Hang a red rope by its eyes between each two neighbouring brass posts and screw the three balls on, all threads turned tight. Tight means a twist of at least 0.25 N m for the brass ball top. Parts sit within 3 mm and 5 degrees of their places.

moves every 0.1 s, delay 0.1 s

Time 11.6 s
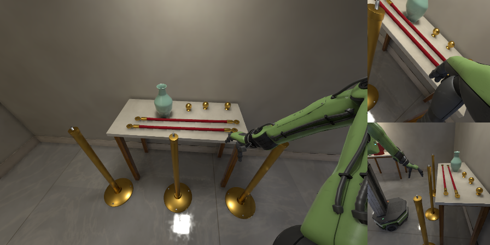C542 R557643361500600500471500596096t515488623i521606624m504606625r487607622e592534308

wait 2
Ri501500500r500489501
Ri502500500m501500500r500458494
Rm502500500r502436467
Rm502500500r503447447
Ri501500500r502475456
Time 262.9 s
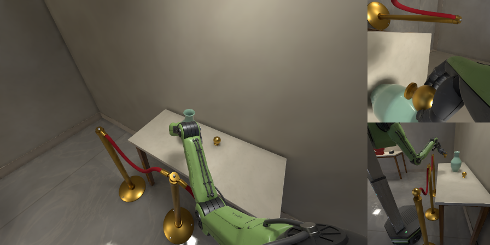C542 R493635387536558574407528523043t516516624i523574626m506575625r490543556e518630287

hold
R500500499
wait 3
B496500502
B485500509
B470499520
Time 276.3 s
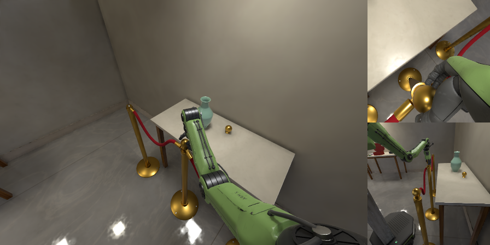C542 R498651377446581522577559474058t515510625i524583625m506582625r490541560e521619304

R499500507497441498500t500501500r500500504
R498499506497441499500r500500503
R497499505498441499500
R496500505498441500500
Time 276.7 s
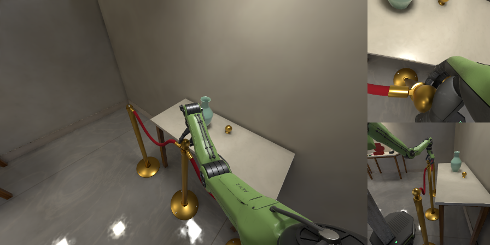C542 R497650378454582466568557546057t515510625i524583625m506583625r490540566e521611312

R495501504498441500500
R494500502498442501500
R494500501498442501500
R494500500498441501500
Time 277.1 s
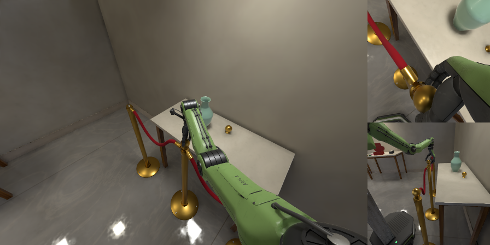C542 R497651378488581442521559578057t515510625i524583625m506583625r490540566e519605316

R494500499499441502500
R494500498499442502500
R494500496499442502500
R495499495500442502500
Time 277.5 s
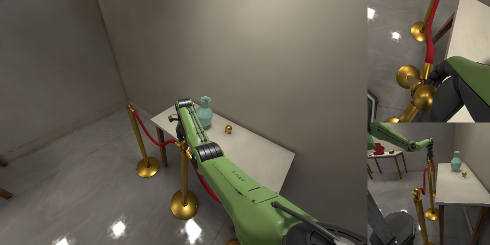C542 R496651378534580450455560566057t515510625i524583625m506583625r490540566e515600319

R496500494500441502500
R498499494500441502500
R500499494500441502500
R501500493501441502500
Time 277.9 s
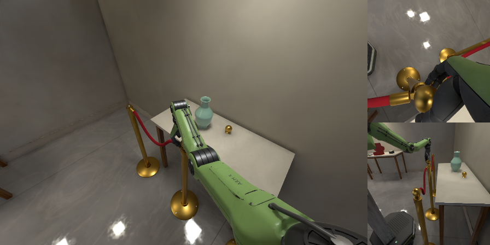C542 R496650377558581492420558510057t515510625i524583625m506583625r490540566e512602316

R502500493501441502500
R503500494501442501500
R505500496502442501500
R506501496502441500500
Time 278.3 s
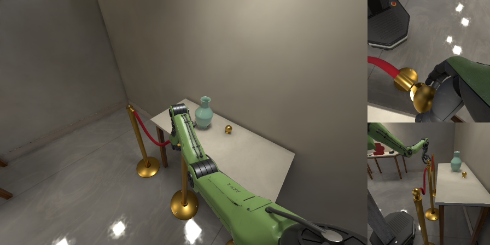C542 R496650377543582538437557448057t515510625i524583625m506583625r490540566e511610310

R507501497502442500500
R506500499502446499500
R506500500502453499500
R504500501501471499500
